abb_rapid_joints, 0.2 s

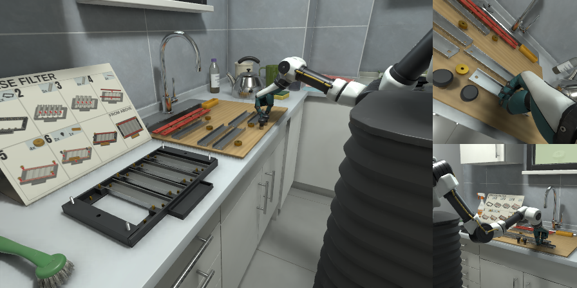R joints 24 18 86 25 -72 -12, 560 -331 30, 0 0 -100, 98 19 0, 0, tips 15 40 124, 23 52 125, 6 53 125, -10 40 62, -21 39 56. Torso joints 356. Base. Camera 76 550 359, 59 -69 -43, -77 -64 -2
MoveAbsJ [23.6,18.3,86.4,25.3,-72.2,-12.1], vmax, fine, tool0;
g_MoveTo 0.0;
Set_thumb [15.1,40.1,123.9];
Set_index [23.2,52.4,125.5];
Set_middle [5.8,52.7,125.2];
Set_ring [-9.6,40.1,61.7];
Set_little [-20.6,39.1,55.6];
Set_torso [356.4];
Set_base [0.0,0.0,0.0];

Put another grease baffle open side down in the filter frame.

MoveAbsJ [23.6,18.3,86.3,25.3,-72.2,-12.2], vmax, fine, tool0;
Set_thumb [17.2,56.5,117.2];
Set_index [21.3,43.7,122.5];
Set_middle [5.6,45.4,120.9];
Set_ring [-9.6,40.1,58.7];
Set_little [-19.9,39.1,54.4];
